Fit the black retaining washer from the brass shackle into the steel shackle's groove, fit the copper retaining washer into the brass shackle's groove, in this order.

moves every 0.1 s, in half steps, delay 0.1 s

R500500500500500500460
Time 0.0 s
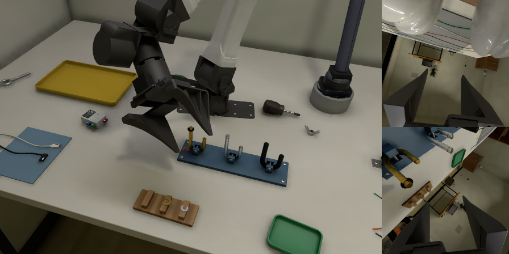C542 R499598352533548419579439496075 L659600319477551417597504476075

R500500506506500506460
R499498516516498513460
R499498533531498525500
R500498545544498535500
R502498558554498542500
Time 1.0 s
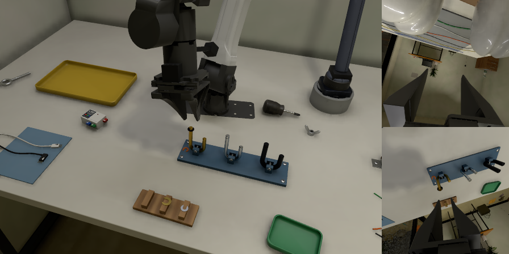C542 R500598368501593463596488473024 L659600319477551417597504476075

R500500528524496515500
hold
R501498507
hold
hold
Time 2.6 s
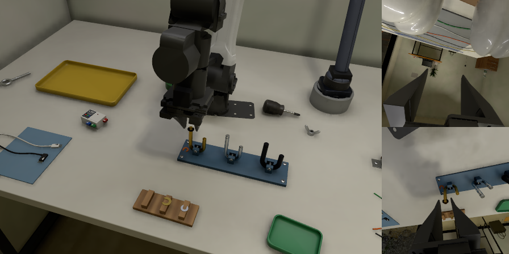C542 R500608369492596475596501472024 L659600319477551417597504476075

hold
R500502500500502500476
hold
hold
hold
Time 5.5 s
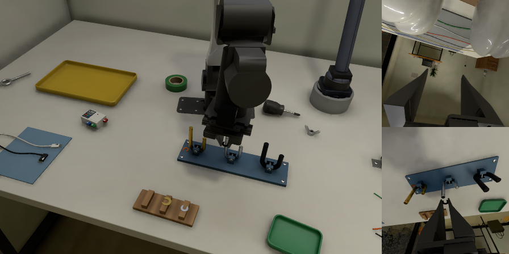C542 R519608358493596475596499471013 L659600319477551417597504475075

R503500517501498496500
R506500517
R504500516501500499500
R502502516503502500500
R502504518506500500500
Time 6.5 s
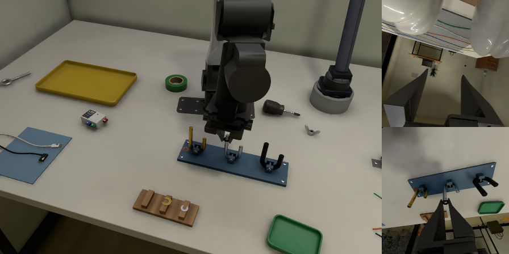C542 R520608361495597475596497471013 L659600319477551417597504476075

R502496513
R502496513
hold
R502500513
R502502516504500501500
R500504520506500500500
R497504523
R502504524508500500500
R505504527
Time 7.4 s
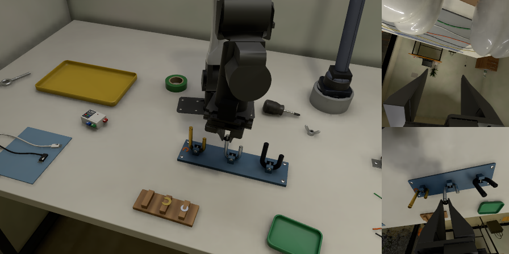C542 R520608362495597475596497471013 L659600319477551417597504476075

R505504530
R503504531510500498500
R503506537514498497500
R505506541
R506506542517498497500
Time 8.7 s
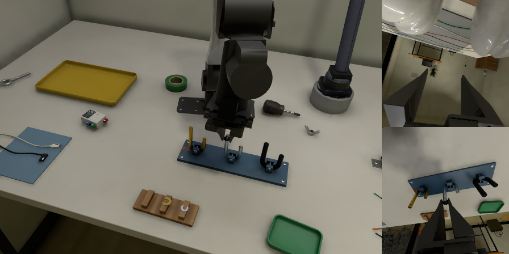C542 R520608362495596474596497471013 L659600319477551417597504475075

R506502514508498497500
R507502515
R503502520508500497500
R500504523
R503504525510498498500
R506504531
R505504532511500497500
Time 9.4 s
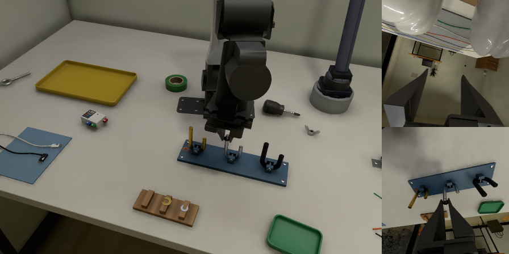C542 R520608362495597475596497471013 L659600319477551417597504476075

R505506535
R506506540516498498500
R506506545517498497500
hold
hold
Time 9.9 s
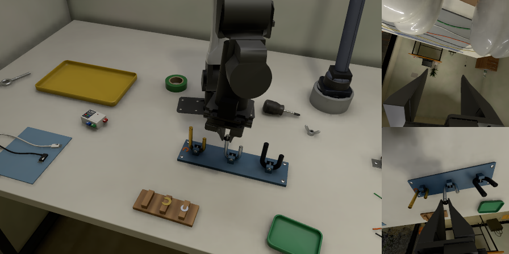C542 R520608362495596474596497471013 L659600319477551417597504476075

R506506545520498497500
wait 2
R503506528
R499504513
R500504511523498494500
R502504516521498493500
R502502521517500494500
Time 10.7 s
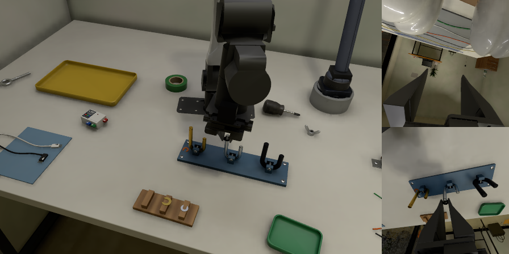C542 R520608362496598479596498471013 L659600319477551417597504475075

R503502523511500497500
R503502520506500500500
R503502520504500501500
R502502524
R503502528508500500500
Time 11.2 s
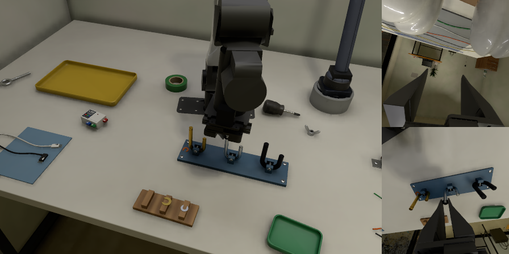C542 R520609363498599483596497471013 L659600319477551417597504475075

R503502534511500500500
R503504537514500500500
R505504538
hold
hold
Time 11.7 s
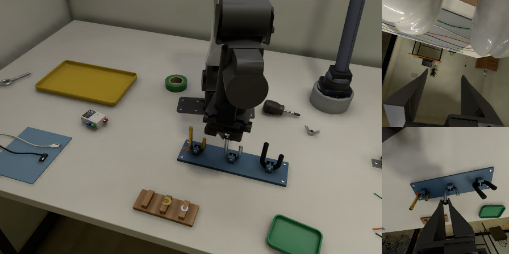C542 R521609364497598482596497471013 L659600319477551417597504476075

hold
hold
R502502524510500498512
R502500513507500499500
R504500510506500497500
hold
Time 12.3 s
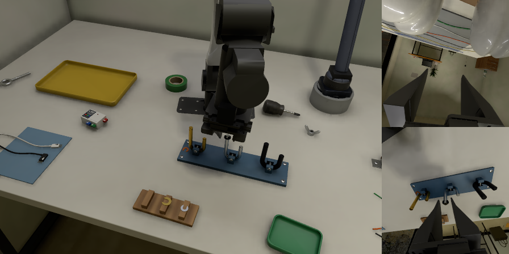C542 R520609363497598482596497471025 L659600319477551417597504476075

R503498511
hold
R501498507503500500500
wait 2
R493480499499500501500
R484462496496504501500
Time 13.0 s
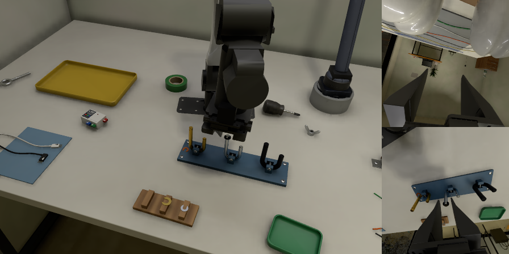C542 R521609364498599484596498471025 L659600319477551417597504476075

R475460497499524499500
R463472503504548493500
R452480509506562491500
R445486510506568491500
R442488510506568491500
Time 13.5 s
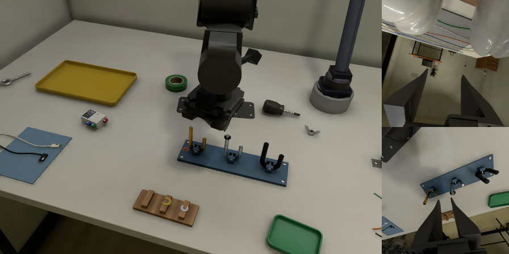C542 R514602365496599485585496448025 L659600319477551417597504476075

R442492510507568490500
R446494512504570490500
R449498512504570490500
R455512512506562491500
R458532512504552493500
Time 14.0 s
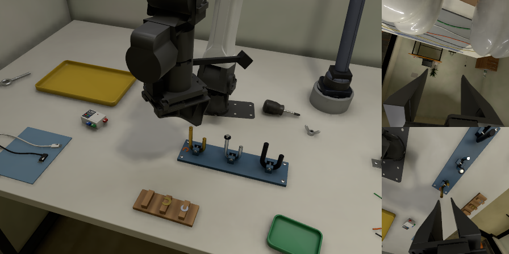C542 R500601367496600492545494411025 L659600319477551417597504476075

R473560510503532494500
R486580509
R499576504
R501558501
R501532499
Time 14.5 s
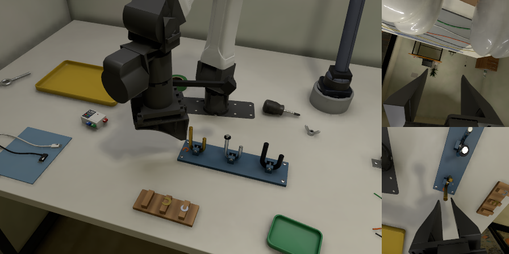C542 R494614369498600495523496403025 L659600319477551417597504475075

R503514497499500499500
hold
R504504501
hold
hold
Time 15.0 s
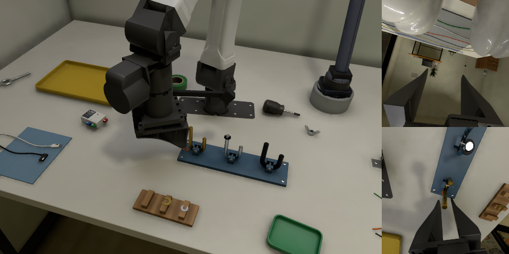C542 R494617369497600494523495403025 L659600319477551417597504476075

hold
R504510501500500500500
R507520501500502500500
R508526500
R507524499
R507518499499500501500
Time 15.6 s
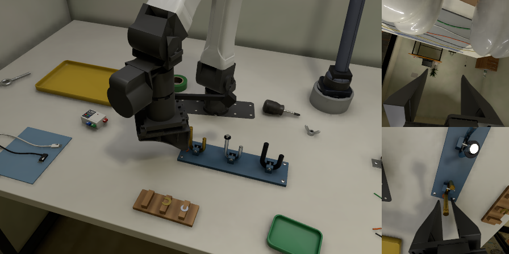C542 R495620369498600494522495403025 L659600319477551417597504475075

R507512499
R507512501
R504512504503502500500
R500510506
R501508507503500500497
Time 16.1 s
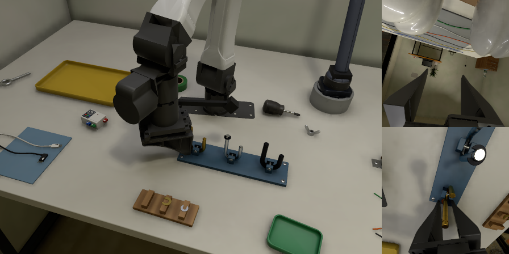C542 R496623369497600494522495403025 L659600319477551417597504476075

R503508506
R503510506506500500497
hold
R501508507503500500497
hold
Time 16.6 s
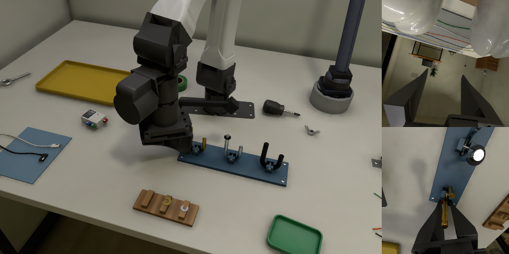C542 R496623369497600494522495403019 L659600319477551417597504475075

R503510508504500499497
hold
R501510507506500500497
hold
hold
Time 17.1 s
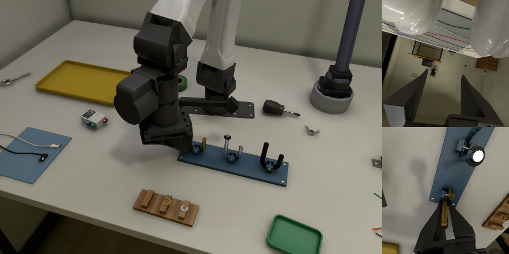C542 R496623369497600494522495403013 L659600319477551417597504475075

R500514511
R500518517508500500500
R502524521513500501500
R503530525
R500532528516502501500
R502532527516500501500
R502526524513500501500
R502520518508500500500
R502512513506500500500
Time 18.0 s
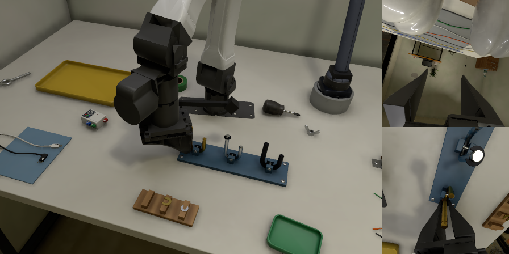C542 R496623369497600494522495403013 L659600319477551417597504475075

R501508507503500500500
R501506507
hold
hold
R493502504
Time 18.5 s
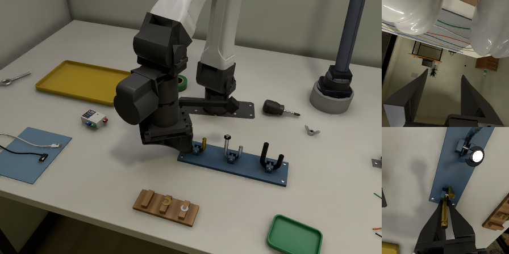C542 R496623369497600494522495403013 L659600319477551417597504476075

R486494500501500501500
R482480493
R476468482500500503497
R467472454500492503500
R458482425500486503497
R467494440500488503500
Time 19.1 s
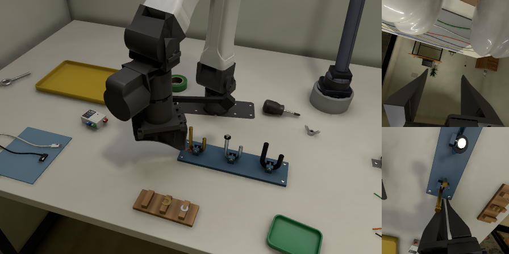C542 R493619365497600494524495403006 L659600319477551417597504475075

R484498470
hold
hold
hold
R501500507500510500522
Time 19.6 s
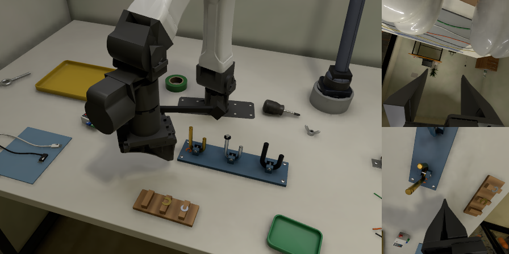C542 R488618357496600493528494404000 L659600319477551417597504476075

R503502517499522499500
R509504531500538497500
R513504544501548496500
R513504547501556496500
R515504545500558497500
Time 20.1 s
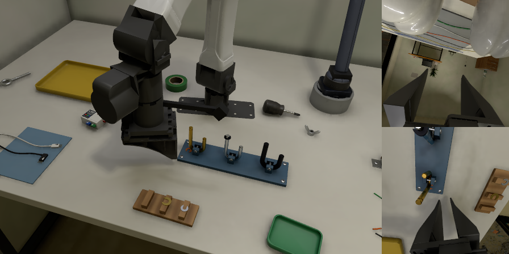C542 R490618363496600494503494400022 L659600319477551417597504476075

R515504542500556497500
R515504539500552497500
R512504531500542497500
R509504523500530500500
R504504513500518500500
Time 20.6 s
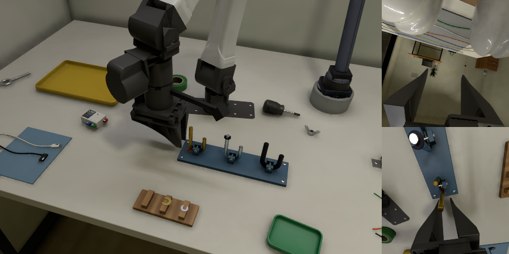C542 R492619372496600495463494407022 L659600319477551417597504476075

hold
R501502504
hold
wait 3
R510504496
R518508487497500500500
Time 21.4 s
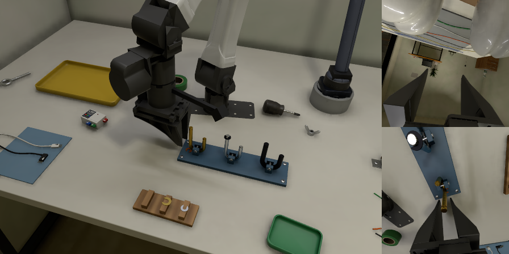C542 R493619373496600495459494409022 L659600319477551417597504476075

R521510484494500500500
R520510486
R514510489
R508510494501500499500
R503512500
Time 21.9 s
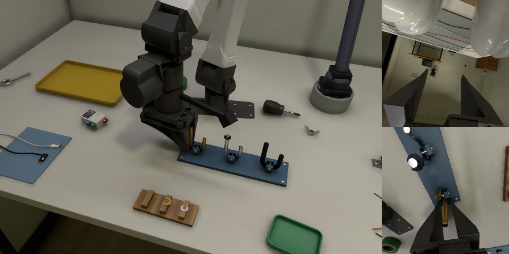C542 R497621370496600493459492409022 L659600319477551417597504476075

R504514504504500499500
R503512506
R501508507504502499500
hold
R504508507504500499500
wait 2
R503508506504500499497
hold
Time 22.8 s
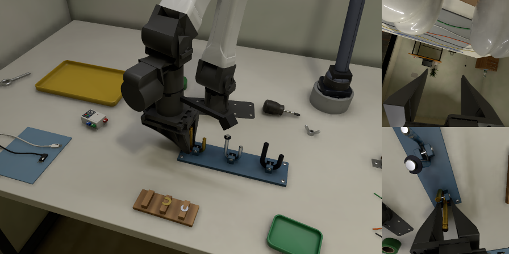C542 R497623370496600494459493409022 L659600319477551417597504476075

R503508508
R503508508504500499497
hold
R504508510506500497497
hold
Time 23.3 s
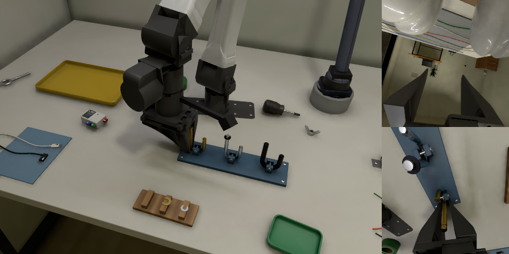C542 R497623370496600493459492409016 L659600319477551417597504476075

R504508510506500500497
hold
hold
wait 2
R506516523511500500500
R507524535516500501500
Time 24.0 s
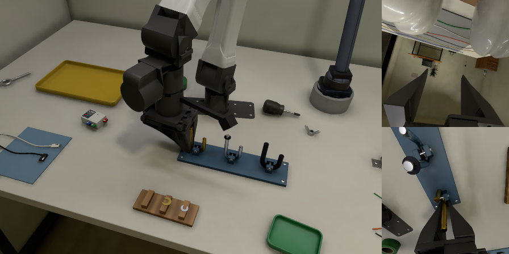C542 R497623370496600494459493409012 L659600319477551417597504476075

R508530544520500500500
R512536551524500498500
R515540554527498498500
R515542556528498497500
hold
R516542555528500497500
R516542555
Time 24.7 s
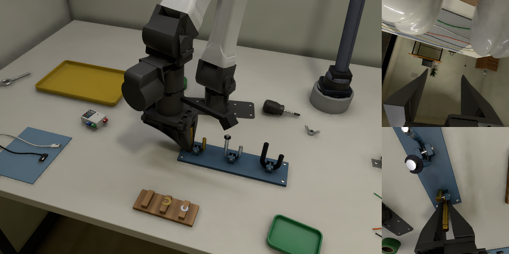C542 R497623371495600494459493409012 L659600319477551417597504476075

hold
R515540554
R510532541523500497500
R503522525516502498500
R502516516510502498500
R499510510506502500500
R493508507506500503500
R486508509
R480508512504500504500
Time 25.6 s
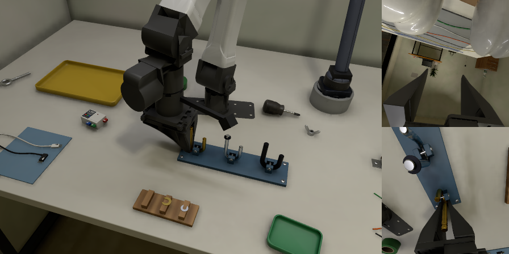C542 R497623370496600494459492409012 L659600319477551417597504476075

R482508513
R486508514
R490508513506500503500
hold
R497510509506500500500
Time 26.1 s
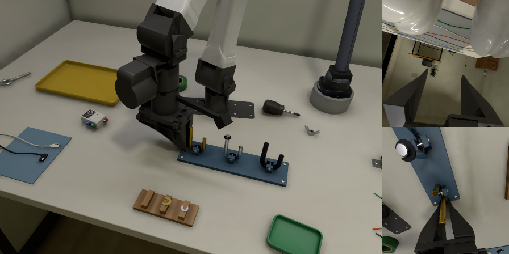C542 R494623371495600494459492409012 L659600319477551417597504475075

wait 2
R499510510
hold
R500512511
R504520521511500500500
R512530531517500497500
R513540541524500496500
R516548552530500495500
R519554561534500494500
R520558568535500495500
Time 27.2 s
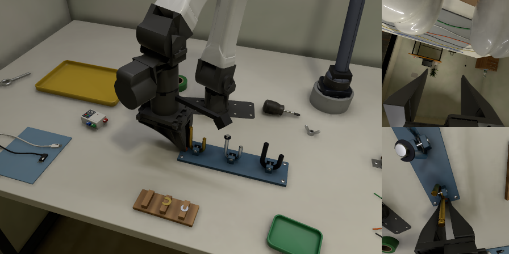C542 R494624371495600495459494409012 L659600319477551417597504476075

R522562572540500494500
R522564575
R522562575540500494500
hold
hold
R518554562531500497500
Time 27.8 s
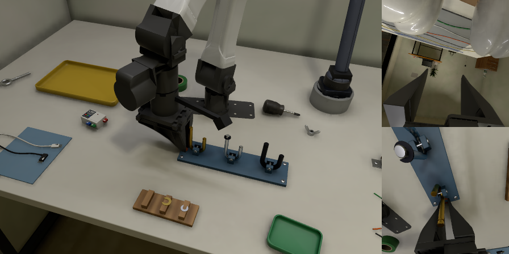C542 R494624372496600497459495409012 L659600319477551417597504476075

R515544551524500498500
R510534538517500500500
R507524527511500500500
R507522521510500498500
R506516514506500500500
R502508510503500500500
R499502507501500501500
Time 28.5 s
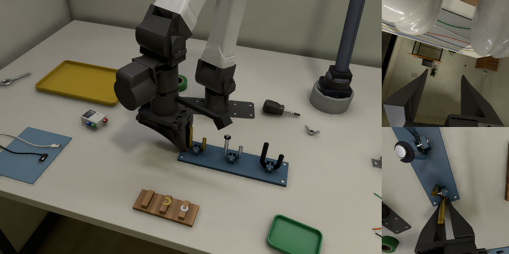C542 R494623371496600494459493409012 L659600319477551417597504476075

R499496507501500501500
R497492506
R496494504501500501497
hold
R493496499499500504497
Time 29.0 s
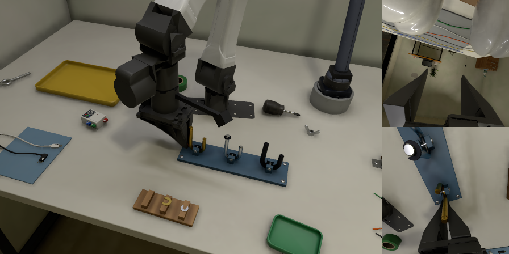C542 R495622372497600495458494409005 L659600319477551417597504476075

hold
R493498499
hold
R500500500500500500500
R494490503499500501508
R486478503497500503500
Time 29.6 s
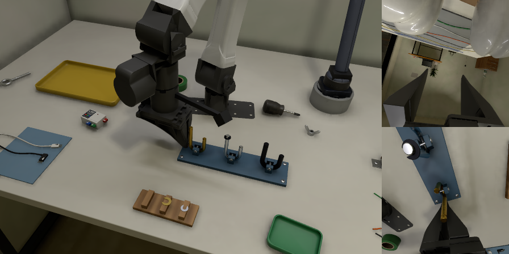C542 R495621371496600494459493409001 L659600319477551417597504476075

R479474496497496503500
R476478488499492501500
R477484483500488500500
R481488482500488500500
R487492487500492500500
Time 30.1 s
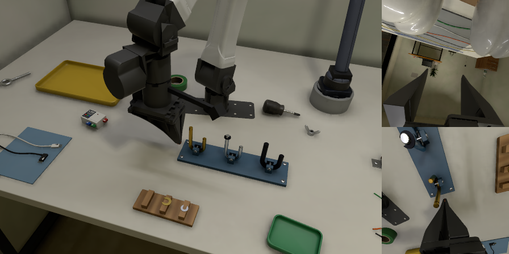C542 R490617370495600493463492408001 L659600319477551417597504476075

R494496494
R499498499
hold
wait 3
R494498483497498500500
R487500462493498501500
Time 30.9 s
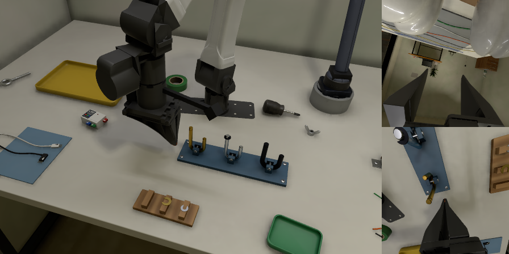C542 R489617368495600493465492407001 L659600319477551417597504476075

R478502437489498503500
R472502417487498504500
R471502401484496504500
R469500397483496506500
R472500406484496504500
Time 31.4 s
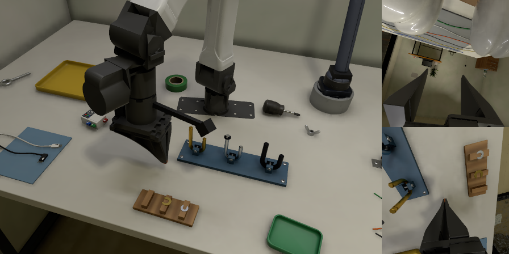C542 R484617353493599484467483407001 L659600319477551417597504476075

R474500418486498503500
R480500438490498502500
R487500456493498501500
R493500473
hold
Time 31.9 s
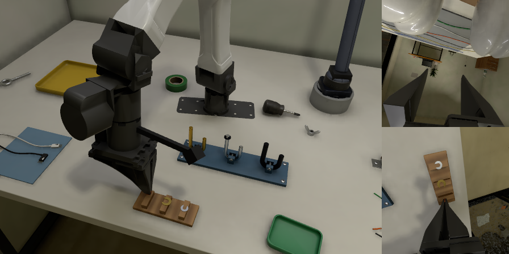C542 R479617336491596475470473408001 L659600319477551417597504476075

hold
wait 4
R501502499497500500500
R501504501
R506512506499500499500
R507514507501500499500
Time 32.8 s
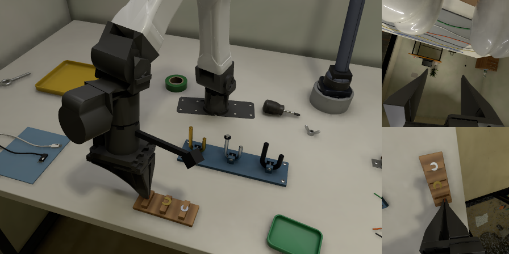C542 R478618335490596473470472409001 L659600319477551417597504476075

R507514510504498499500
R504516513
hold
R509516511506500497500
hold
R506516511
R506514511
R501508507503502500500
R500504503501502499520
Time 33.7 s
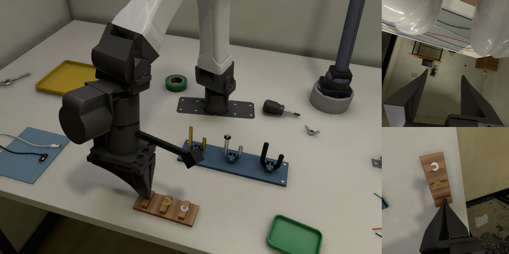C542 R478618335491596473471471409001 L659600319477551417597504476075

R500502503
R501500501
R499498504501502501500
R499498504
R499496507499500501500
